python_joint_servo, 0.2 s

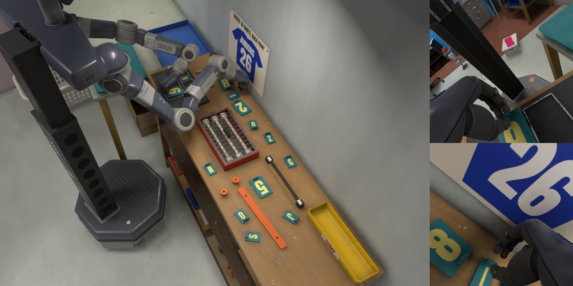R joints 44 46 -58 74 20 -68 31, 617 -319 45, 0 0 -100, 95 -30 0, 16, tips 15 31 125, 24 62 126, 7 62 125, -10 40 66, -21 39 60. L joints -26 68 -73 35 87 -114 -135, 369 -91 47, -2 9 -100, 94 -33 -5, 3, tips 14 -39 124, 23 -56 124, 6 -56 125, -10 -43 56, -22 -42 51. Torso joints 633. Base. Camera -328 -1104 1243, 43 42 -80, 70 -71 0
right.servo_j([0.774, 0.799, -1.008, 1.290, 0.343, -1.179, 0.533])
right.gripper.move(0.016)
right.move_thumb(0.015, 0.031, 0.125)
right.move_index(0.024, 0.062, 0.126)
right.move_middle(0.007, 0.062, 0.125)
right.move_ring(-0.010, 0.040, 0.066)
right.move_little(-0.021, 0.039, 0.060)
left.servo_j([-0.451, 1.184, -1.271, 0.613, 1.519, -1.984, -2.357])
left.gripper.move(0.003)
left.move_thumb(0.014, -0.039, 0.124)
left.move_index(0.023, -0.056, 0.124)
left.move_middle(0.006, -0.056, 0.125)
left.move_ring(-0.010, -0.043, 0.056)
left.move_little(-0.022, -0.042, 0.051)
torso.move(0.633)
base.move(0.000, 0.000, 0.000)

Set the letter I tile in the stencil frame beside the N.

right.servo_j([0.774, 0.781, -1.011, 1.274, 0.332, -1.150, 0.533])
right.gripper.move(0.014)
right.move_thumb(0.015, 0.033, 0.125)
right.move_index(0.024, 0.060, 0.126)
right.move_middle(0.007, 0.059, 0.125)
left.servo_j([-0.393, 1.163, -1.280, 0.748, 1.491, -1.946, -2.294])
left.gripper.move(0.000)
left.move_thumb(0.015, -0.051, 0.120)
left.move_index(0.022, -0.051, 0.122)
left.move_middle(0.006, -0.051, 0.122)
left.move_little(-0.021, -0.042, 0.051)
